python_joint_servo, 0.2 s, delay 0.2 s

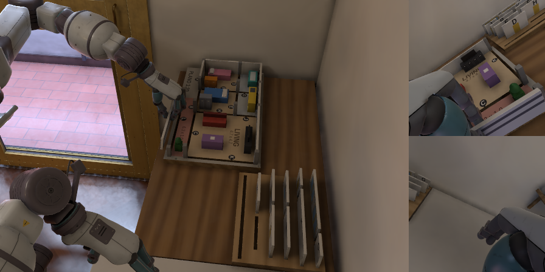R joints 124 43 -76 127 62 -98 81, 651 -74 250, 0 -1 -100, 100 -5 0, 119, tips 21 -14 152, 30 130 154, 6 130 155. L joints 128 115 -103 129 63 -53 34, 470 586 72, 0 1 -100, -98 -20 0, 2, tips 21 -46 153, 30 -69 155, 5 -70 154. Torso joints 356. Base. Camera 947 -425 1042, -23 68 -70, 95 33 0
right.servo_j([2.156, 0.756, -1.324, 2.215, 1.082, -1.708, 1.414])
right.gripper.move(0.119)
right.move_thumb(0.021, -0.014, 0.152)
right.move_index(0.030, 0.130, 0.154)
right.move_middle(0.006, 0.130, 0.155)
left.servo_j([2.231, 2.003, -1.803, 2.253, 1.097, -0.922, 0.596])
left.gripper.move(0.002)
left.move_thumb(0.021, -0.046, 0.153)
left.move_index(0.030, -0.069, 0.155)
left.move_middle(0.005, -0.070, 0.154)
torso.move(0.356)
base.move(0.000, 0.000, 0.000)

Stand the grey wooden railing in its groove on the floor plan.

left.servo_j([2.226, 1.983, -1.800, 2.235, 1.106, -0.935, 0.604])
left.gripper.move(0.000)
left.move_thumb(0.024, -0.070, 0.144)
left.move_index(0.029, -0.054, 0.149)
left.move_middle(0.006, -0.063, 0.151)
